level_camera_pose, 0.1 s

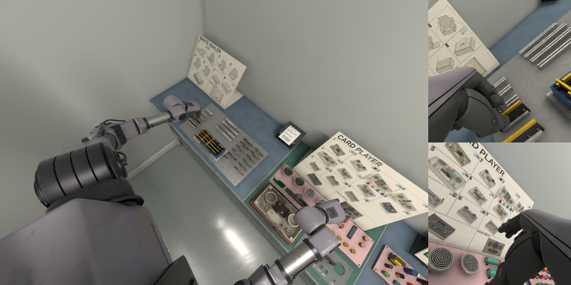R 489 730 31, 39 92 3, 89 -39 26, 96, tips 15 -12 123, 26 105 124, 5 106 125, -16 106 122, -40 102 103. L -113 807 557, 2 100 2, -79 3 -61, 1, tips 15 -37 124, 21 -54 125, 5 -52 125, -11 -40 66, -27 -38 59. Base. Camera 869, 0 90 43, 100 0 0
R622683258539592503589461526096t500500500i500500500m500500500r500500500l500500500 L472702389502600502421503439001t500500500i500500500m500500500r500500500l500500500 B500500500

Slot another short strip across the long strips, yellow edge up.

L472702389504600503421505439000t502479492i499511496m500507496r500500497l500500498
